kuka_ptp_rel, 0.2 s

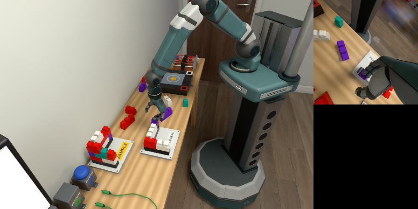R joints 0 42 105 34 -142, 558 -33 130, 47 -37 -80, -63 49 -60, 40, tips 15 18 124, 21 74 125, 4 73 125. Torso joints 707. Base. Camera 765 744 845, -23 -74 -63, -94 34 -6

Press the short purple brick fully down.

PTP_REL {A1 0.10, A2 0.89, A3 -0.64, A4 -0.18, A5 -0.10}
GRIP(42.0)
